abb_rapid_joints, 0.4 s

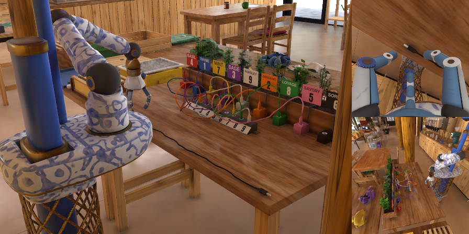R joints -101 60 -71 122 73 60 74, 324 289 893, 0 3 -100, 7 -100 -3, 64, tips 0 -40 146, 35 20 147, -35 20 147. Torso joints 578. Base. Camera -443 -1166 1505, 52 77 -38, 82 -57 -4
MoveAbsJ [-101.1,60.0,-71.1,121.7,73.4,60.3,74.4], vmax, fine, tool0;
g_MoveTo 64.3;
Set_thumb [0.0,-40.0,146.2];
Set_index [35.0,19.9,146.6];
Set_middle [-34.9,20.0,146.6];
Set_torso [578.1];
Set_base [0.0,0.0,0.0];

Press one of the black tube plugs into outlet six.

MoveAbsJ [-101.1,61.5,-70.1,122.3,75.6,59.9,73.7], vmax, fine, tool0;
g_MoveTo 64.6;
Set_index [34.6,20.5,146.7];
Set_middle [-35.3,20.2,146.6];
Set_base [0.1,0.1,0.0];
